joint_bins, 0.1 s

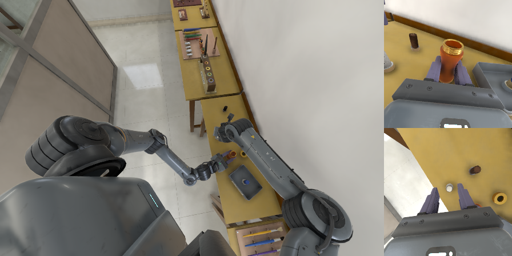R joints 76 -3 -105 75 -56 -22 -56, 481 132 110, 27 21 -94, 64 -77 0, 46. L joints 19 12 -94 71 68 -23 -144, 462 -6 38, 96 -16 -21, -16 -99 -1, 34. Torso joints 517. Base. Camera 195 44 824, 23 28 -93, 78 -63 0

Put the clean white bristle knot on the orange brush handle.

127 128 127 127 130 128 126 125 128 128 128 128 128 128 128 0 128 128 128 128
